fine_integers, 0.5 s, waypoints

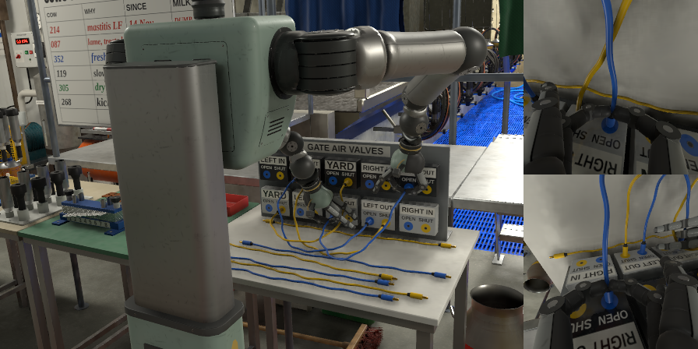R 663 -213 169, 25 18 -95, -1 98 19, 0, tips 0 -14 130, 23 77 146, 0 4 132, -23 78 145. L 665 24 42, 41 -19 -89, 3 98 -19, 0, tips 0 12 129, 23 -84 143, 0 -7 131, -23 -77 146. Base. Camera -842 -633 668, 83 49 -27, 50 -87 -6
66309,-21260,16914,239,28711,2748,25,0,-1366,12997,2303,7739,14558,0,428,13235,-2303,7787,14545,66467,2422,4230,-197,27036,-2695,48,0,1154,12855,2303,-8433,14293,0,-664,13114,-2303,-7706,14552,0,0,0

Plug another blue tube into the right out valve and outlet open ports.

68423,-21293,17596,198,28573,2664,0,0,1085,10978,2303,7644,14561,0,-3100,9504,-2303,7777,14553,68761,2442,5111,-251,26910,-2716,0,0,-1144,10947,2303,-8839,14043,0,2747,9750,-2303,-7706,14554,-45,4,-2
